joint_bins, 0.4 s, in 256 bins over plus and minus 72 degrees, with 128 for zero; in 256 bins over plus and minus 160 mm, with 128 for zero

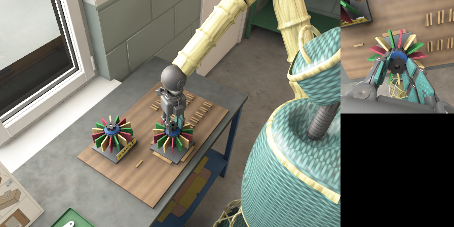R joints 146 15 50 125 -46 -52 100, 511 40 157, 0 1 -100, -44 -90 -1, 38. Torso joints 446. Camera 59 681 1046, 40 -56 -73, -81 -59 0

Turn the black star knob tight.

134 123 122 128 136 134 156 65 129
